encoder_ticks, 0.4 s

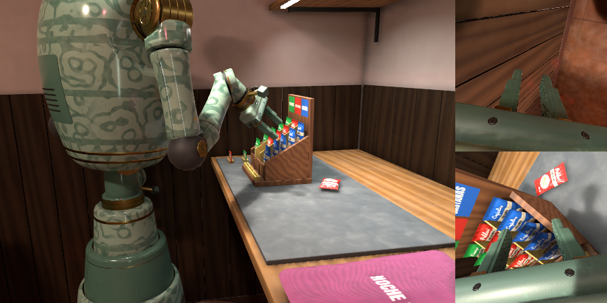R joints -2 14 -21 136 13 -111 125, 406 -245 1000, 69 -29 -67, -72 -42 -55, 57. L joints -25 -1 -13 78 -33 -71 24, 143 289 642, 15 58 -80, -57 -61 -55, 26. Torso joints 421. Base. Camera -403 -1008 1179, 61 76 -22, 77 -63 -2
2031,2205,1811,3594,2194,784,3469,57,1762,2040,1899,2936,1674,1240,2325,26,421,0,0,2048

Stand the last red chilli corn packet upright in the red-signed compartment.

2070,2144,2179,3465,2546,835,3592,57,1761,2040,1900,2939,1675,1239,2323,26,421,0,0,2048
